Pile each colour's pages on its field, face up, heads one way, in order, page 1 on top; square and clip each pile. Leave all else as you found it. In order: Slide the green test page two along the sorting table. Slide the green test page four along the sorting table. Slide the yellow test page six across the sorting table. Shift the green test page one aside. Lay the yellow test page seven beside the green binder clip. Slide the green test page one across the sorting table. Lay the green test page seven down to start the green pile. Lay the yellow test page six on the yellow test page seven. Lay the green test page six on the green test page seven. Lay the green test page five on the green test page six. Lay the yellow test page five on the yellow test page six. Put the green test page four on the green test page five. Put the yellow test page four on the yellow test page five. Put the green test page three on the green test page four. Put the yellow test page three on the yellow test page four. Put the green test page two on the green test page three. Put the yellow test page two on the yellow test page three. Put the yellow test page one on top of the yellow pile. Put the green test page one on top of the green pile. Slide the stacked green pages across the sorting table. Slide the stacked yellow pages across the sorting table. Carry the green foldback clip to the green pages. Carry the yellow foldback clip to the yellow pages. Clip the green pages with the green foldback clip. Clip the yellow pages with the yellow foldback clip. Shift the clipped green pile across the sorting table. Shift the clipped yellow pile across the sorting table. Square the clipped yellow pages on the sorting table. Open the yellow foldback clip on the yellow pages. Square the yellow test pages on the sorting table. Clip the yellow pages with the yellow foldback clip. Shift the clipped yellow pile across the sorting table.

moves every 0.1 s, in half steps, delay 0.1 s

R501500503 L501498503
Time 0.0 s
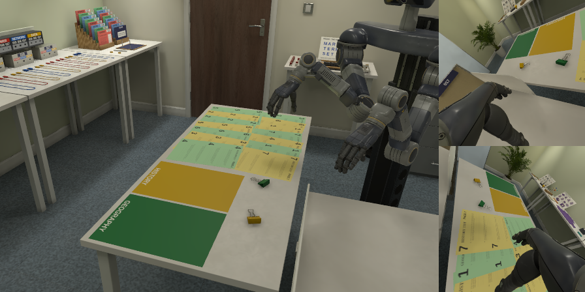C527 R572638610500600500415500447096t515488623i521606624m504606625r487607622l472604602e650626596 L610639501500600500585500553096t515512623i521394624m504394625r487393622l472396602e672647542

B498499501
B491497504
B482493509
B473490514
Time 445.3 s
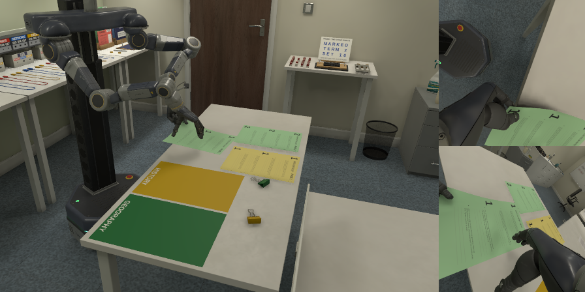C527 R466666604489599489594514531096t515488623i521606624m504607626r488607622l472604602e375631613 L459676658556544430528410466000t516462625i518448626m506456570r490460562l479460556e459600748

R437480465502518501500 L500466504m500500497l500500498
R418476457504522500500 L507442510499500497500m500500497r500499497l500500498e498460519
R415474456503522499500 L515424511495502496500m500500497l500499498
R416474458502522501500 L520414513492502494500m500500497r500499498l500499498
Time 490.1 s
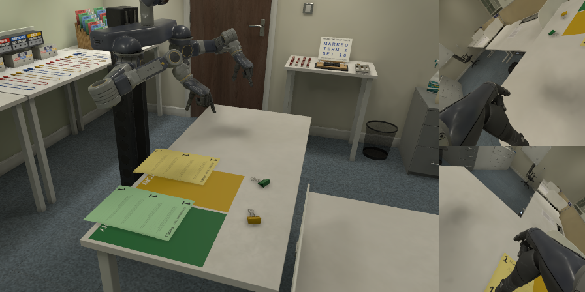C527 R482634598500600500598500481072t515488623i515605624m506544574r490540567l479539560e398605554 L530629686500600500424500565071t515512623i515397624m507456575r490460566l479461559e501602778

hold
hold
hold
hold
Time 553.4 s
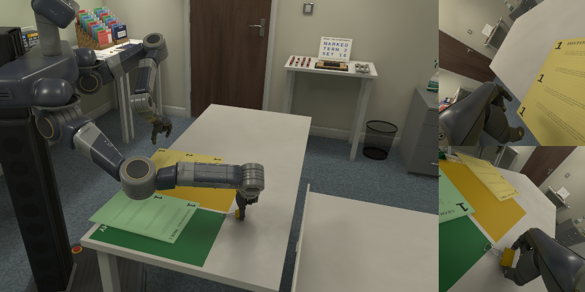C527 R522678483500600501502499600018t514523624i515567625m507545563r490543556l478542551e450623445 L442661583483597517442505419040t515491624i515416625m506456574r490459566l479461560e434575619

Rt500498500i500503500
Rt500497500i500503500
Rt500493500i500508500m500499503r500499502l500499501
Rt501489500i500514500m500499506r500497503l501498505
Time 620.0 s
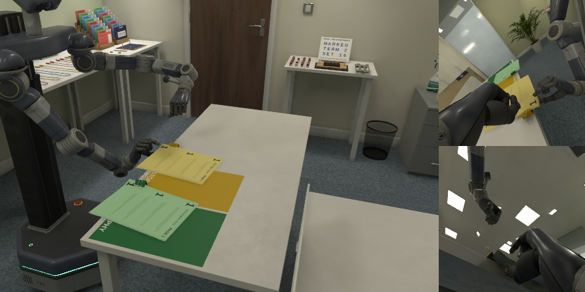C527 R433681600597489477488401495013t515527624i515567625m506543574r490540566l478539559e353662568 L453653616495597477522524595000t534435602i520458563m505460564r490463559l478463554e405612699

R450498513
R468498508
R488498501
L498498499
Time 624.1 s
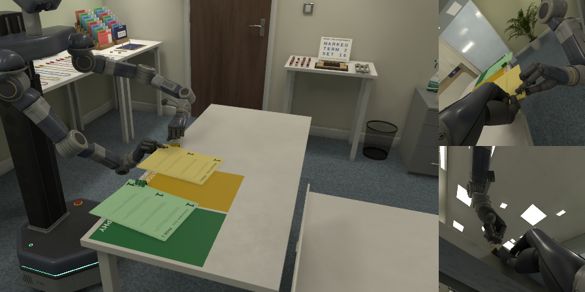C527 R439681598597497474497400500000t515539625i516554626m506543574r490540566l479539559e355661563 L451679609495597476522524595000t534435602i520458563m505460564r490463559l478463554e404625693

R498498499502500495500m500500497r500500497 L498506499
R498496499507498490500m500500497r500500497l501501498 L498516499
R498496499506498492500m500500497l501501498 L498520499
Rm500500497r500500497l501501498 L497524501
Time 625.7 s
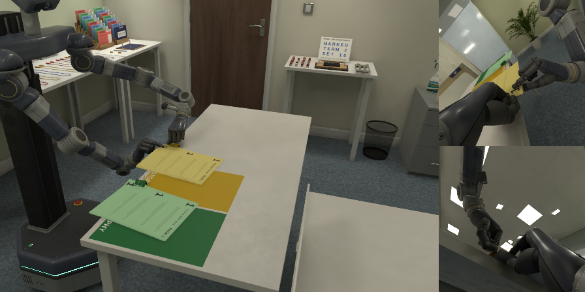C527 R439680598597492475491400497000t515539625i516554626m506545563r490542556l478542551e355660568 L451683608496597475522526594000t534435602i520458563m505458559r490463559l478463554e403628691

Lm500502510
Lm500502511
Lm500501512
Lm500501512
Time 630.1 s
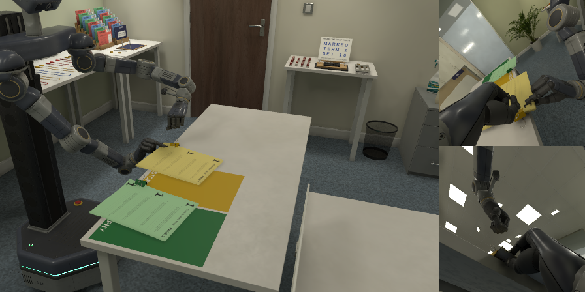C527 R440681600596493472492400497000t515539625i516554626m506545563r489543556l478542551e355660572 L451666609495597476522524595000t534435602i520458563m505459564r490463559l478463554e405618695

R498500499t501510496i501491496m500499504r500499502l500500501 L503466517
Rt500495499i499505499m500499509r501498506l500499503 L505460519
R496500498t500489499i499513499m500500508r501498509l501498505 L504462521
Rt500487499i499514499m500500507l500499504 L504462521e500476509
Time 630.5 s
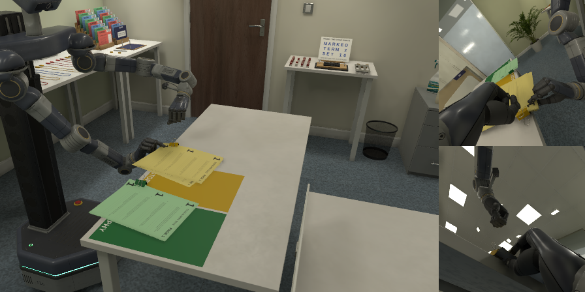C527 R440681600596493472491400497000t515538624i516555625m506544569r490541560l478541553e355660573 L452659613495597476522524595000t534435602i520458563m505459564r490463559l478463554e405616697

R496500498t500490500i499510500m500499503r500500504 L503464519
R486500502t500496500m500500502r500500502l500500502 L501478512
R475500507i500500501m500500501 L499492502
R466500507t500501500i500499500l500500502
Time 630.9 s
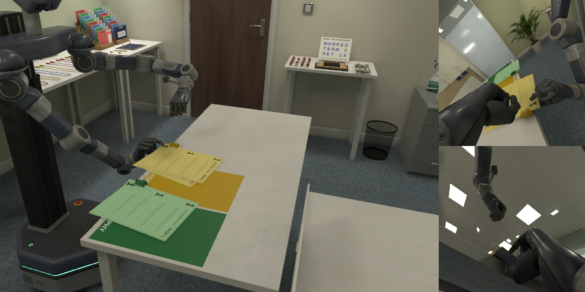C527 R438682601596493472491400497014t515526624i515567625m506544574r490540566l478540557e355660573 L453653616495597476522524595000t534435602i520458563m505459564r490463559l478463554e404612699

R462500507i500499500
R454498510l501499502
R450498513
R466498507
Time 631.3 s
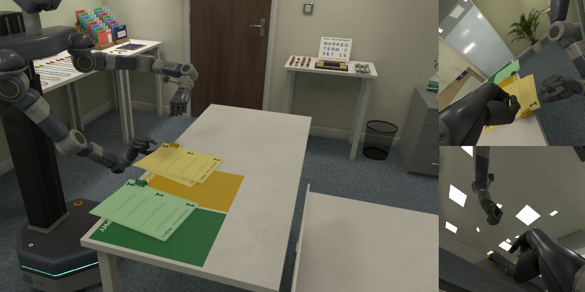C527 R429682603596493472492400497013t515527624i515566625m506544574r490540566l479539559e352662568 L453653616495597476522524594000t534435602i520458563m505459564r490463559l478463554e405612699

hold
R498498499
hold
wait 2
R498484499502500514500t500491500i500509500 L494462504
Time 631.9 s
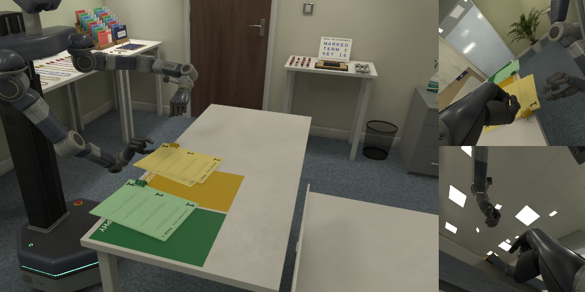C527 R426682604596493472492400497013t515527624i515566625m506544574r491540566l479539560e351663566 L453653616495597476522524595000t534435602i520458563m505459564r490463559l478463554e405612699

R498466499505498528500t500482500i500517500 L493426510500498500500
R495458498507498534500t500475500i500524500 L483426528504490500500e483456534
R494456499507498534500t500473500i500526500 L472444549508480501500
R495456502507498534500t500477499i500521499 L464464572511472500500
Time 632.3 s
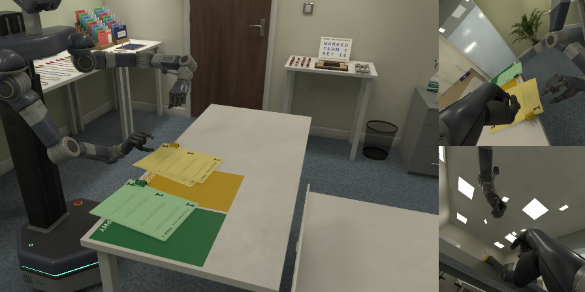C527 R426677603595511472509401494036t515512624i515582626m506544574r491540566l479539560e349665554 L451642619496597478519523596000t534435602i520458563m505459564r490463559l478463554e403606703

R496456500507498534500t500485498i500514497e488502464 L460478585513466501500e430470579
R494456493507498534500i500506498e490500469 L459484589513466501500e422466573
R493460486507498534500 L457484588513466501500e417464564
R484466471508500532500 L455484587514466502500e415462554
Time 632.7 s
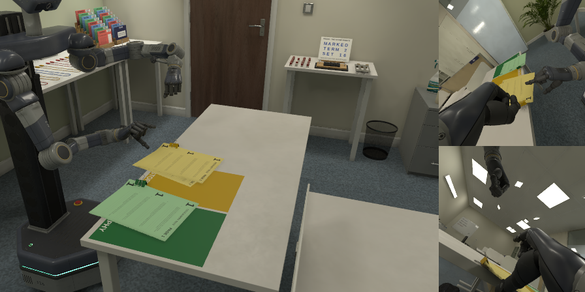C527 R425668603589537474536407489069t515489623i515602625m506544574r491540566l479539560e345665545 L443636637499599486495514599000t534435602i520458563m505459564r490463559l478463554e387598720

R476470455508500532500 L457486588514466502500e412468546
R468478433510500531500 L459486589513466501500e409470538
R461484415511502529500e440500443 L459484587513468501500e411466528
R456486406509502528500e449488432 L470488557510480502500
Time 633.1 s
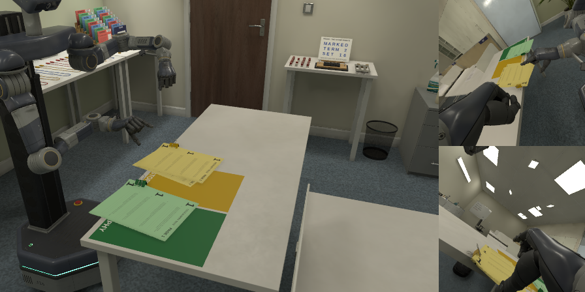C527 R420663594577560478558420483070t515488623i515603625m506544574r491540566l479539560e336667537 L434633658501600496469504595000t534435602i520458563m505459564r490463559l478463554e367591731

R456488402509502528500e457478424 L487496519504492502500
R459490401510502531500e457470424
R458490403510502531500e454462427
R455490404509504530500e447458433
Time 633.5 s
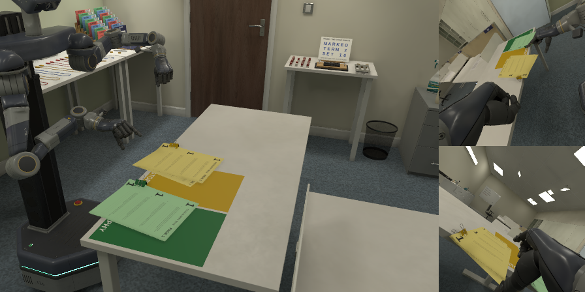C527 R411661573561577483574437477070t515488623i515603625m506544574r491540566l479539560e325662520 L431632665500600500459501591000t534435602i520458563m505459564r490463559l478463554e359588733

R455490404508504532500e441456437
R455488404508502532500
R457490404510502531500
R457492404510502531500
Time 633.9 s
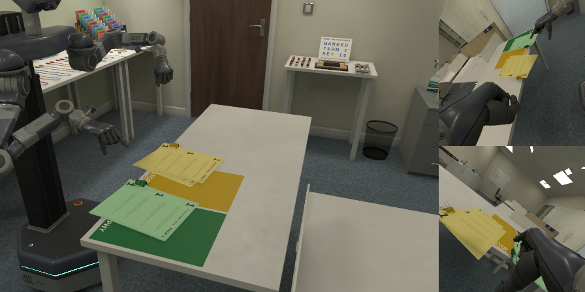C527 R400660552541590487586457473071t515488623i515603625m506544574r491540566l479539560e312652506 L431632665500600500460500591000t534435602i520458563m505459564r490463559l478463554e359588733

R456492406510502531500e430436460
R456492406510502531500e435430465
R458492407510500531500
R457492409510500531500
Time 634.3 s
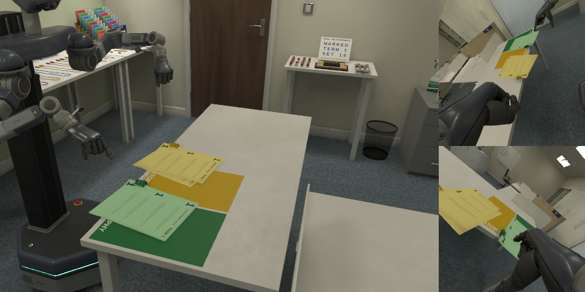C527 R391658531519598494593480469071t515488623i515603624m506544574r491540566l479539560e296638497 L431632665500600500460500592000t534435602i520458563m505459564r490463559l478463554e359588733

R457492409510502531500
R458494407510502531500e466448487
R459494410511502529500e474450489
R471494441507500518500
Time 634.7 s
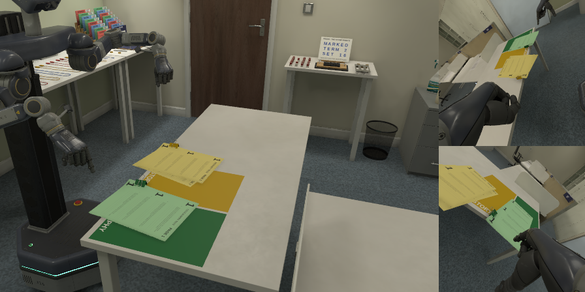C527 R381657510496600501594505467071t515488623i515604624m506544574r491540566l479539560e286626494 L431632665500600500460500592000t534435602i520458563m505459564r490463559l478463554e359588733

R487496479503500508500
hold
hold
hold
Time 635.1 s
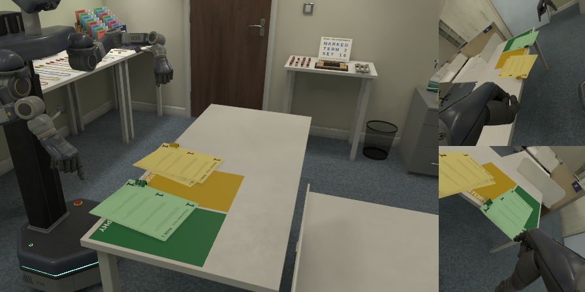C527 R377656502487599505593514467071t515488623i515604624m506544574r491540566l479539560e284622493 L431632665500600500460500591000t534435602i520458563m505459564r490463559l478463554e359588733

hold
R499502502
R498502504
hold
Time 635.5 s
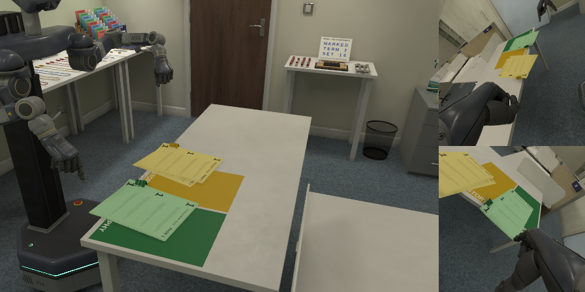C527 R377656502487599505593514467071t515488623i515604624m506544574r491540566l479539560e284622493 L431632665500600500460500592000t534435602i520458563m505459564r490463559l478463554e359588733

hold
hold
B503499500
B512496500
B524492500
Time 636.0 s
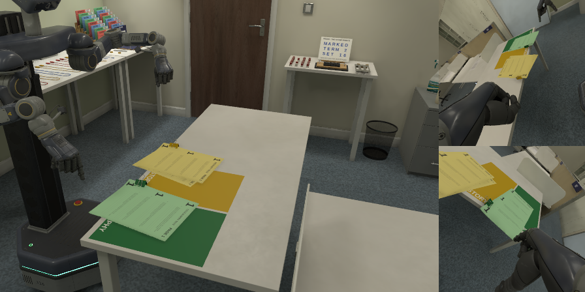C527 R377656502487599505593514467071t515488623i515604624m506544574r491540566l479539560e285622493 L431632665500600500460500592000t534435602i520458563m505459564r490463559l478463554e359588732

B536488501
B546485501
B552483500
B554483500
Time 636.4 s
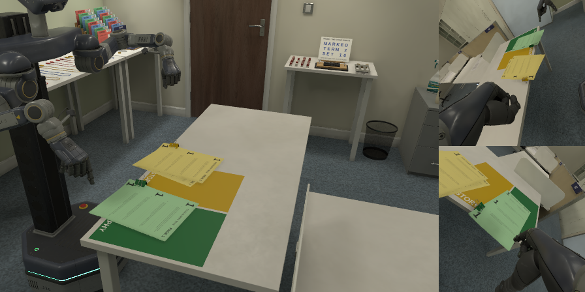C527 R390656494487599505593514467071t515488623i515604624m506544574r491540566l479539560e298622484 L443632657500600500459501591000t534435602i520458563m505459564r490463559l478463554e372588724

B552483501
B548485501
B541487500
B532490500
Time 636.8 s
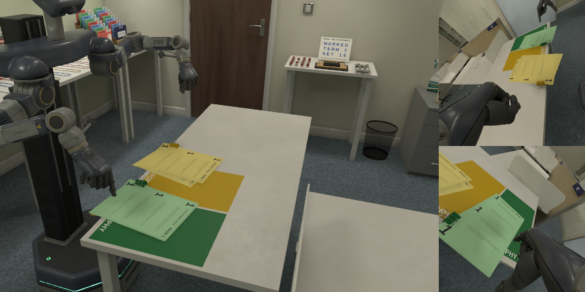C527 R411656480486599505593515468071t515488623i515604624m506544574r491540566l479539560e318622470 L464632643500600500459500591000t534435602i520458563m505459564r490463559l478463554e392588710

R497496503 B520493500
B508497500
hold
hold
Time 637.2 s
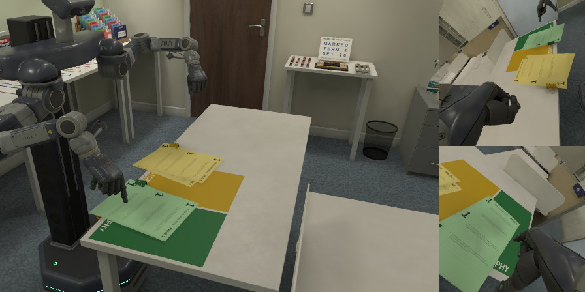C527 R420656474486599505593515467071t515488623i515604624m506544574r491540566l479539560e326622465 L473632636500600500459500591000t534435602i520458563m505459564r490463559l478463554e400588704

hold
hold
hold
hold
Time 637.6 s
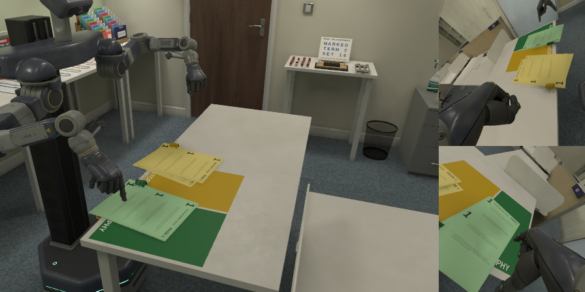C527 R419656474487599505593514467071t515488623i515604624m506544574r491540566l479539560e327622465 L472632637500600500459500591000t534435602i520458563m505459564r490463559l478463554e400588704

hold
hold
hold
hold
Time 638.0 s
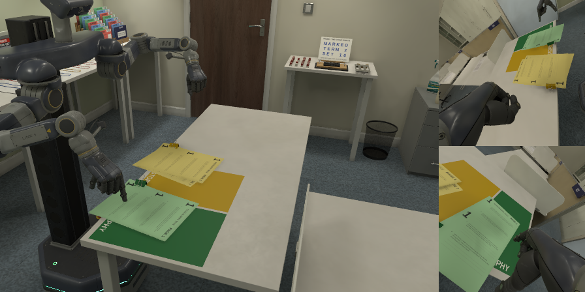C527 R419656474487599505593514467071t515488623i515604624m506544574r491540566l479539560e327622465 L472632637500600500459500591000t534435602i520458563m505459564r490463559l478463554e400588704

hold
hold
hold
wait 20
R525520527495504496500
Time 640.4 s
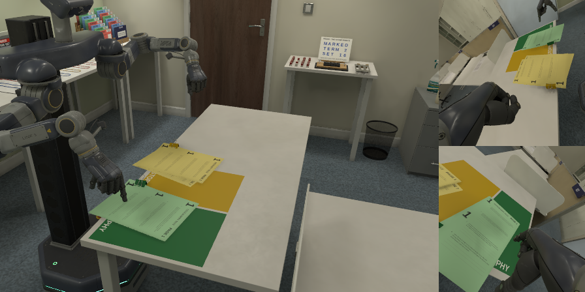C527 R419656474487599505593514467071t515488623i515604624m506544574r491540566l479539560e327622465 L472632637500600500459500591000t534435602i520458563m505459564r490463559l478463554e400588704

R554540552489508491500
R564548563488510488500
R560548562488510488500
R551550553490508489500
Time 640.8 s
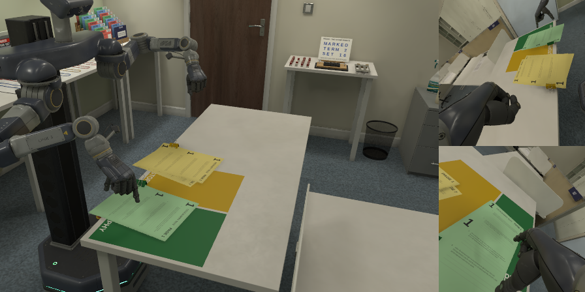C527 R429663483492600500592507462071t515488623i515604624m506544574r491540566l479539560e337627463 L472632637500600500459500591000t534435602i520458563m505459564r490463559l478463554e400588704

R539552541491506490500e552536512
R524550524494504493500e528526510
R510544511
R501534503
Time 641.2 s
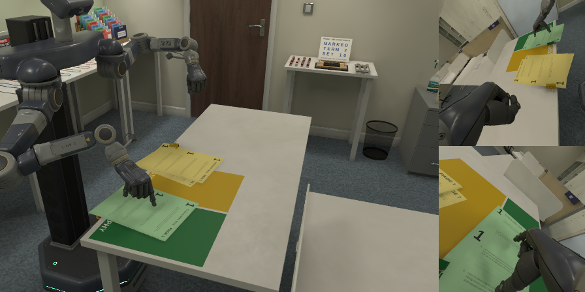C527 R438675492499600493590498457071t515488623i515604624m506544574r491540566l479539560e348635465 L472632637500600500459500591000t534435602i520458563m505459564r490463559l478463554e400588704

R499522497
R504510491500498500500
R511506481
R517506471498496499500
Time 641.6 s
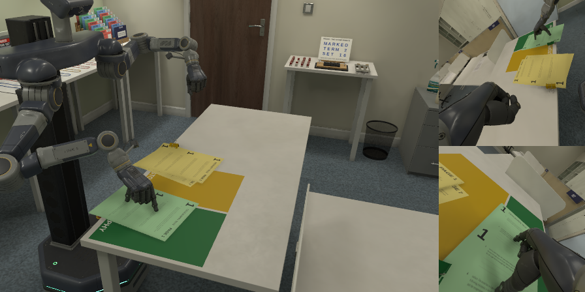C527 R439679492499600493591499458073t515486622i515604624m506544574r491540566l479539560e348637466 L472632637500600500459500591000t534435602i520458563m505459564r490463559l478463554e400588704

R522506466498492499500i500503499
R521506463500492500500t500503501
R521506463501494498500t501504501i501504498
R523506462499494497500e503484493
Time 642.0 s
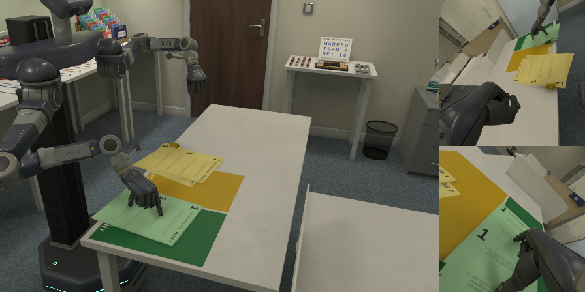C527 R444679486498600493592499462073t515486622i515604624m506544574r491540566l479539560e349634465 L472632637500600500459500591000t534435602i520458563m505459564r490463559l478463554e400588704

R523506462498492499500i500503499e508484492
R523506462500492500500t501505501e507488494
R523506462501494498500t500505501e506492496
R523504462499494497500i500502499e506492496
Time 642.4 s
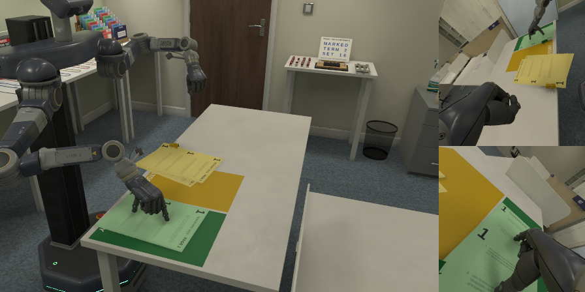C527 R449679478498600493594500467073t516487622i515606623m506544574r491540566l479539560e351631463 L472632637500600500459500591000t534435602i520458563m505459564r490463559l478463554e400588704

R522504464499492497500t499504501e506494496
R518506469i500499500e505496498
R513504475497496497500
R506498485
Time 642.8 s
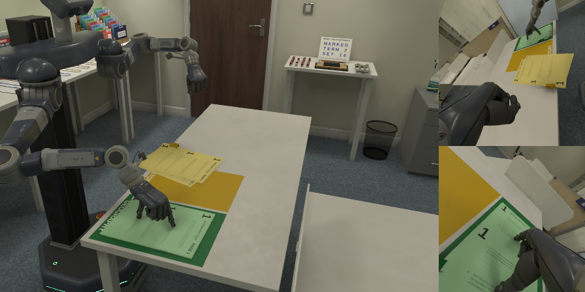C527 R454679471498600494596500471072t516488622i515606623m506544574r491540566l479539560e354628462 L472632637500600500459500591000t534435602i520458563m505459564r490463559l478463554e400588704

R501492494
R499486497
R498476499501500498500i500503499
R497464501t500498500
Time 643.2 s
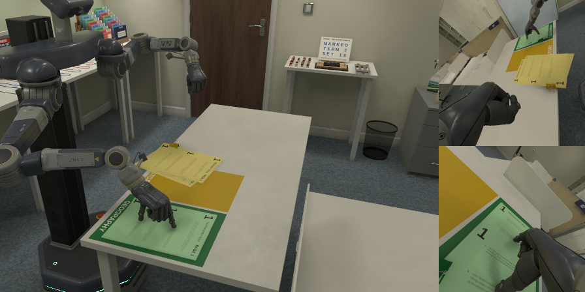C527 R456678469499600492596499472067t515491623i515603625m506544574r491540566l479539560e354627462 L472632637500600500459500591000t534435602i520458563m505459564r490463559l478463554e400588704

R496456509t500496500i500503499
R489464545502500501500e511480494
R482476584503500503500
R477480601504502506500
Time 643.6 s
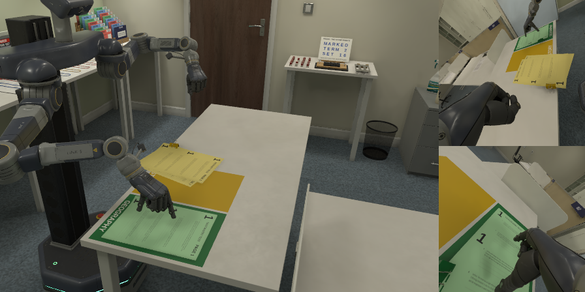C527 R455670474499600494596499472071t515488623i515605624m506544574r491540566l479539560e354624460 L472632637500600500459500591000t534435602i520458563m505459564r490463559l478463554e400588704

R475482605505502504500
R478482604505502504500e547498503
R477482601504502506500e558494506
R476482603504502506500e567498512
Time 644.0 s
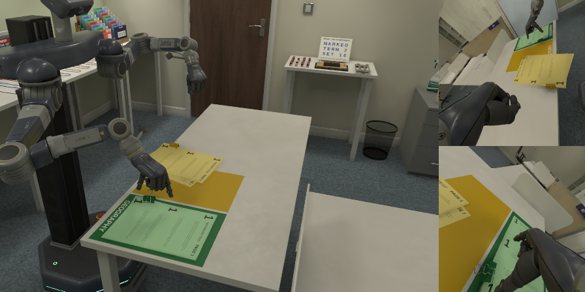C527 R450666497496600496596503471072t515488623i515605624m506544574r491540566l479539560e362624461 L472632637500600500459500591000t534435602i520458563m505459564r490463559l478463554e400588704

R476482603507502505500e573500519
R476482603506502507500e583500526
R477482601504502506500e590498533
R479482602505502504500e592498543
